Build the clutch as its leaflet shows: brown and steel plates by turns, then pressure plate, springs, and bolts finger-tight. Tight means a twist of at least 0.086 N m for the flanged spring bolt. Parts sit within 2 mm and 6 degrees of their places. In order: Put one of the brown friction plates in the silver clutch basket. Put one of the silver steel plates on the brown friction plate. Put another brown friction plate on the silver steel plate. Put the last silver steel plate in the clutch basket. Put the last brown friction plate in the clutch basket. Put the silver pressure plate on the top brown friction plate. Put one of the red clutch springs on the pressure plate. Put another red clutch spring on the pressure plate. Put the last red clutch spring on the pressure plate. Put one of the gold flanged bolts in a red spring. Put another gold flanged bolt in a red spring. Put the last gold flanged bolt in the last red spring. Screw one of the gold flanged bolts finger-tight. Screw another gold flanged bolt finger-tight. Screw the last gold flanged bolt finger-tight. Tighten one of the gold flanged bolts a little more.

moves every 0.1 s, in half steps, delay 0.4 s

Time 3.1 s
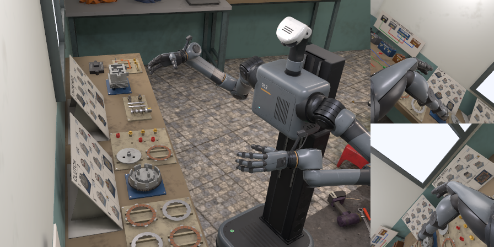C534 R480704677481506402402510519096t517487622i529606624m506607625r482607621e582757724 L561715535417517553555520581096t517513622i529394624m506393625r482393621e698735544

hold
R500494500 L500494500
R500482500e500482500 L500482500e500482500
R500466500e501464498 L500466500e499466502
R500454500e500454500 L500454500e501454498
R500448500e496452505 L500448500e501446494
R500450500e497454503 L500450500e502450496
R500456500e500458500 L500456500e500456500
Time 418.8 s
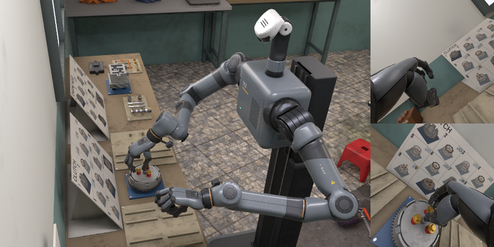C534 R461763568495600499403495474023t517527623i525567624m506566625r487540566e515732661 L490736485435576496575565504013t517474608i526433610m506456575r487460567e627723480

Rt500502500
hold
hold
hold
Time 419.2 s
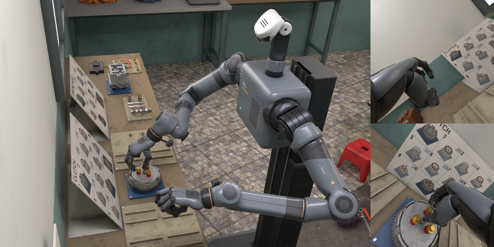C534 R461762568495600499403495474025t517526624i525567624m506566625r487540566e515731661 L490737485435576496575565504013t517474608i526433610m506456575r487460567e627723480

hold
hold
R500498500
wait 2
R500500500500498500500
R502498500500484500500
R502494500500468500500
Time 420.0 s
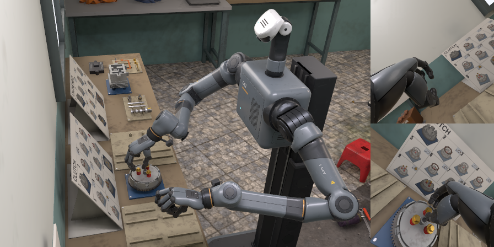C534 R461761568495600499403495474023t517527624i525567624m506566625r487540566e514731661 L490737485435576496576565504013t517474608i526433610m506456575r487460567e627723480

R502496502500452500500
R502498504498440500500
R502500504498436500500e492458545
R502498502498436500500
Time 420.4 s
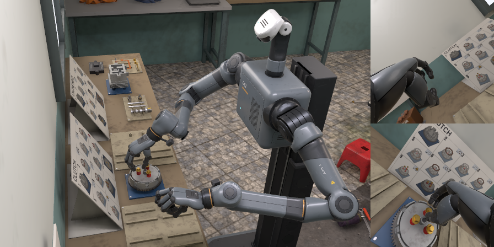C534 R462761568495600499405495469023t517527624i525567624m506566625r487540566e514731662 L490737485435576496576565504013t517474608i526433610m506456575r487460567e627723480

R500498502498438500500
R500500502498442500500
R500498502498464500500
R500498500
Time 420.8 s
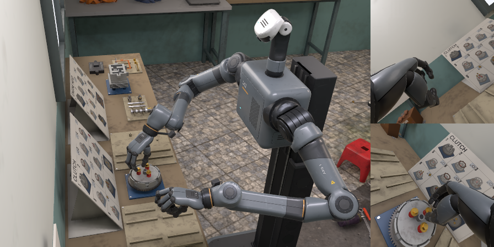C534 R462761568496600497426495433023t517527624i525567624m506566625r487540566e513724671 L490736485435576496575565504013t517474608i526433610m506456575r487460567e627723480

hold
R500500500500500500500
R500502500500502500500i500499501
R498506500500508500500
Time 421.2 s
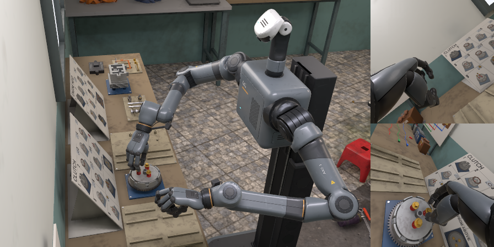C534 R462761568498600495457494410023t517527624i525567624m506566625r487540566e510716675 L490737485435576496576565504013t517474608i526433610m506456575r487460567e627723480

R498512500502514500500t500501500i500499500m500499500
R500514500502518500500i500499500
R500512500500518500500t500504500i500496500m500497500
Rt500506500i500495500m500495500
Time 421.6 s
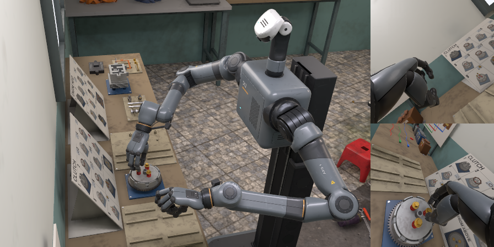C534 R462761568498600495457494410023t517527624i525567624m506566625r487540566e510716675 L490737485435576496575565504013t517474608i526433610m506456575r487460567e627723480

R500502500t500506500i499494500m500495500
Rt500506500i499494500m500495500
Rt500501500i499494500m500495500
Rm500500499
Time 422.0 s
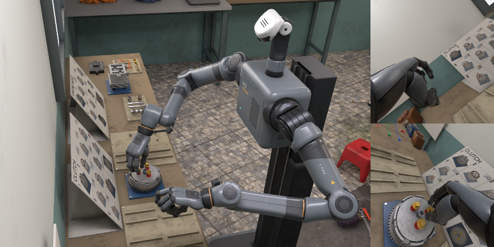C534 R462763568497600496446495416018t517530624i525564625m506564625r487540566e512719674 L490737485435576496576565504013t517474608i526433610m506456575r487460567e627723480

Rt501509497i500497498m500497498r500500499
Ri500497498r500500498
R500500500500504500500t501509498i500497499m500496499
R500502500500524500500r500500498
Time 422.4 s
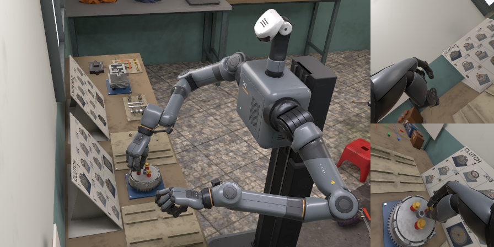C534 R462763568497600496446495416009t517533624i524558625m506559625r487540566e512720674 L490736485435576496575565504013t517474608i526433610m506456575r487460567e627723480

R500502498500546500500t501507498i500496499m500494498
R500504498500556500500t501508498r500500498
R498504498500558500500t502509497i500496498m500493497
R498504498500558498500t503510497i500496498e504530460
R496504500502558498500t504512496i500495498m500492496r500501499
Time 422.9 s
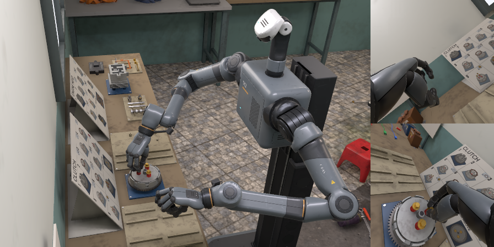C534 R462763568497600496439495421005t517536624i524556625m506560625r487540564e513721673 L490736485435576496575565504013t517474608i526433610m506456575r487460567e627723480

R496504500502558500500
R496504500500554500500t505515495r500501499
R498504500500534500500
Rt504516495i500495498m500490496r500500499
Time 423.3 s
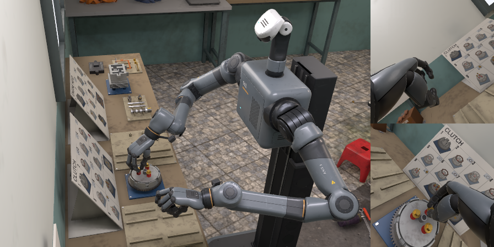C534 R462763568496600497412495453005t514536623i524556624m506560625r487540563e515729666 L490736485435576496575565504013t517474608i526433610m506456575r487460567e627723480

Rt502511497i500497499m500491497
Rt502505499i500499500m500494498
R500500500500500500500
Rr500499502
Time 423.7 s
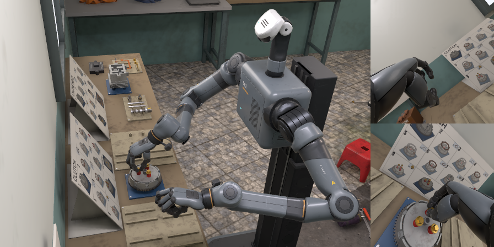C534 R462763567495600499401494487004t517537623i524554624m506560624r487542561e516734657 L490737485435576496575565504013t517474608i526433610m506456575r487460567e627723480

hold
Rt500507498m500493497
Rt500505499i500499500m500495498
R498502502t500502499i500499500m500498499
R498502504500502500500t500499500i500501500m500501500r500500499
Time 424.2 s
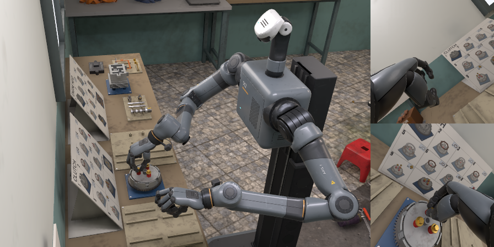C534 R462763567494600499401494487004t518537624i524555624m506560625r487541562e516734657 L490737485435576496576565504013t517474608i526433610m506456575r487460567e627723480

Rt500499500
Rt500498500i500502500m500502500
Rt500497500i500503500m500503500
Rt500495500i501506500m500505500r500500501
Rt499491500i501509500m500506500r500500503
Rt499491500m500503500r500500504
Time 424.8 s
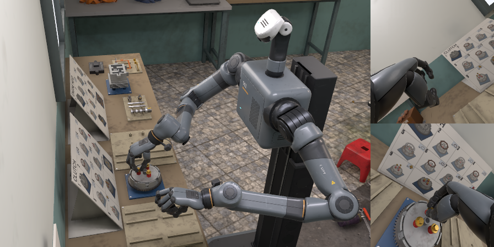C534 R462763567494600499401494488006t518536624i524556624m506561625r487541562e516734657 L490737485435576496575565504013t517474608i526433610m506456575r487460567e627723480

R500500500t499495500
Rr500500502
hold
R500500500
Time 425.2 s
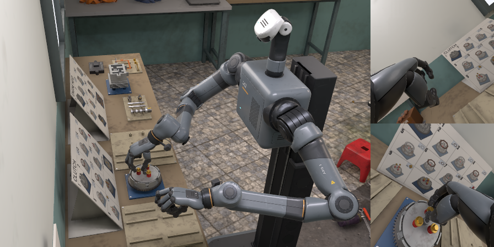C534 R461763568494600499401494488017t518530624i525562624m506566625r487540563e516734657 L490737485435576496575565504013t517474608i526433610m506456575r487460567e627723480

R500498500
R500494500
R500490500t500501500
R500490500
R500494500
hold
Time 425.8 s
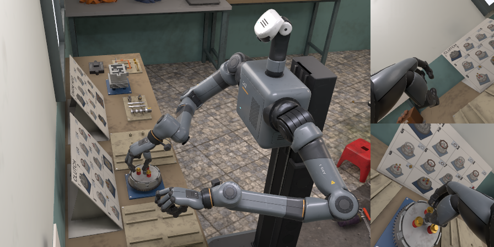C534 R461763568495600499401494488024t517526623i525566624m506567625r487540566e516734657 L490737485435576496576565504013t517474608i526433610m506456575r487460567e627723480

hold
R502490502500490500500
R504482504500478500500
R511488511500474500500
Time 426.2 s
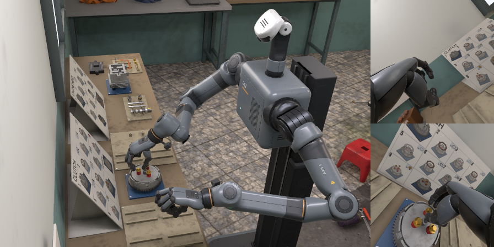C534 R461762568494600499401494488023t517527623i525566624m506567625r487540566e515734657 L490736485435576496575565504013t517474608i526433610m506456575r487460567e627723480

R518496518500474500500
R526498523500474500500
R528500525500476500500
R524504524500476500500
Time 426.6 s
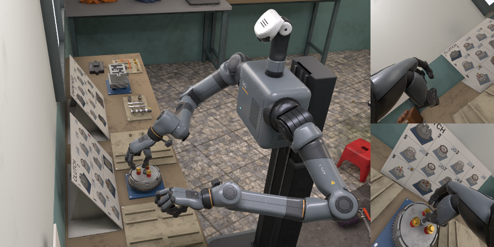C534 R462760568495600499402494480023t517527623i525566624m506567625r487540566e515733659 L490737485435576496576565504013t517474608i526433610m506456575r487460567e627723480

R520506520500474498500
R513506511500474498500
R506506505500478500500
R500504502500486500500
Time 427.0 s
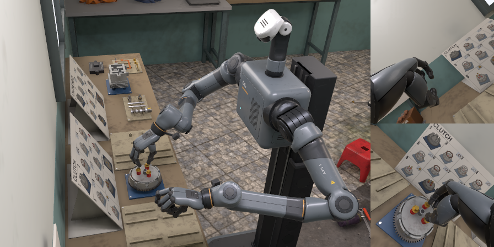C534 R467759572495600498408494461023t517527623i525566624m506567625r487540566e518731669 L490737485435576496575565504013t517474608i526433610m506456575r487460567e627723480

hold
hold
hold
R500506500500506500500t500502499m500498499e500500500
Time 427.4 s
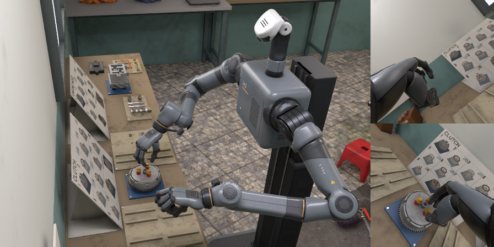C534 R470760575495600497417495445023t517527623i525566624m506567625r487540566e521728676 L490736485435576496575565504013t517474608i526433610m506456575r487460567e627723480

R498512500500512500500t500506499i500498500m500497499r500500499
R498514500500514500500t500502500i500500501m500499500r500500501
R500512500500514500500t501507499i500497499m500497499r500500499
R502506500t500501501i500496500m500496501r500500501
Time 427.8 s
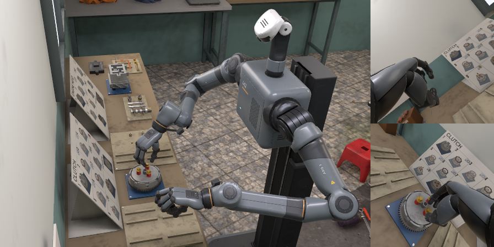C534 R470761575496600497418495443023t517527623i525566624m506567625r487540566e520728676 L490736485435576496575565504013t517474608i526433610m506456575r487460567e627723480

Rt500502501i500495500
Rt499501501m500496501
Rt500504500i500495500m500494500
Rt500499500i500495500m500499500
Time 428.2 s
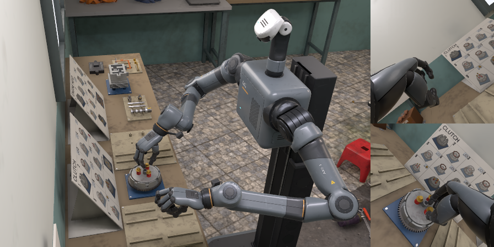C534 R469763575495600497413495452015t517533623i525564624m506563624r487540566e521730675 L490737485435576496576565504013t517474608i526433610m506456575r487460567e627723480

Rt500499500i499495500m500500499
Ri499494500
Rt500505499i500497499m500496499
Rt501508498i500496498m500495499r500500498
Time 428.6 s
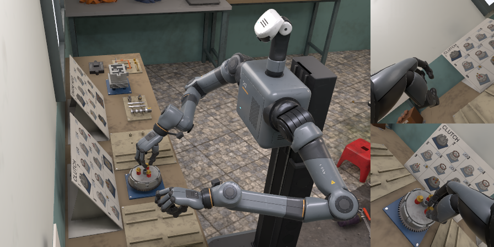C534 R469763575495600498413495452009t517533624i525559625m506559626r487540567e521730674 L490736485435576496575565504013t517474608i526433610m506456575r487460567e627723480

R500502502500504500500t501510497i500495497m500494498r500500497
R500504502500526500500t500507498i500496498
R498504500500550500500t500507498i500496498r500500498
R498504500500562498500t501507498i500495499m500494498r500500498
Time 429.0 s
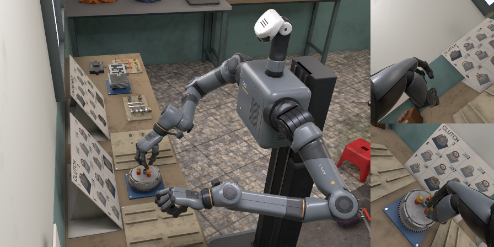C534 R469763575495600497413495452007t517534624i524556625m506559625r487540567e521730674 L490737485435576496576565504013t517474608i526433610m506456575r487460567e627723480

R498504500502564498500t502509498e496530435
R498506500502564498500t502510497m500493497r500501498
R498506500500564500500t503511497i500495498m500492497
R498506502500564500500t503513496i500495498
